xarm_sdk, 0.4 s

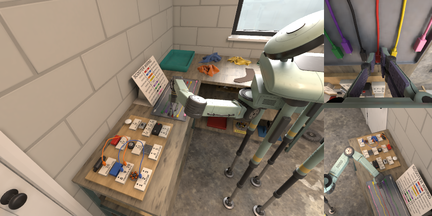R 682 -24 29, 1 34 -94, -100 4 0, 12. Base. Camera 439 808 812, 28 -71 -64, -94 -33 -5
arm.set_servo_cartesian([682.0, -23.6, 29.2, 180.0, 20.0, -92.5])
arm.set_gripper_position(87)
base.move(0.0, 0.0, 0.0)

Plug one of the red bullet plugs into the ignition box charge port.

arm.set_servo_cartesian([682.0, -17.5, 53.2, 181.2, 18.6, -91.0])
arm.set_gripper_position(47)
base.move(0.0, 0.1, 0.0)
